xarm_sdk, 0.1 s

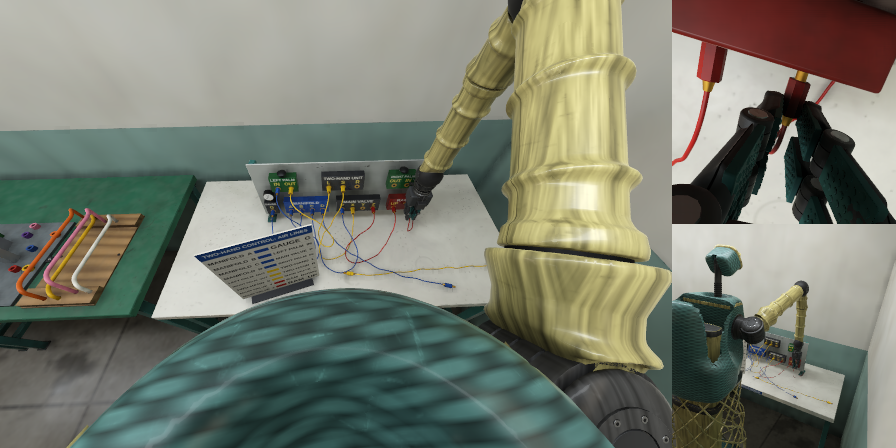R 638 -418 115, 6 -1 -100, -13 -99 1, 14. Base. Head -10 55. Camera 120 -13 866, 56 -10 -82, -17 -99 0
arm.set_servo_cartesian([638.2, -418.3, 114.9, 179.7, -3.6, -7.6])
arm.set_gripper_position(106)
base.move(0.0, 0.0, 0.0)
head.move(-9.7, 55.1)

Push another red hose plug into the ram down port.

arm.set_servo_cartesian([643.8, -419.6, 114.5, 179.8, -6.9, -7.6])
arm.set_gripper_position(1)
base.move(0.1, 0.0, 0.0)
